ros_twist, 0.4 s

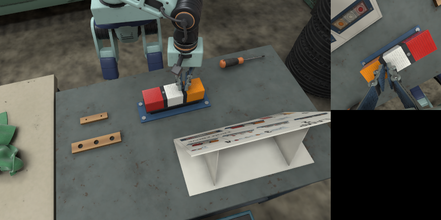R 465 213 117, 0 0 -100, -15 -99 0, 8. Camera 908 128 720, -50 2 -86, 10 99 -4

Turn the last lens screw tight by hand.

twist: {linear: {x: 0.000, y: 0.000, z: 0.000}, angular: {x: 0.00, y: 0.00, z: -2.05}}
gripper: {position: 0.000}
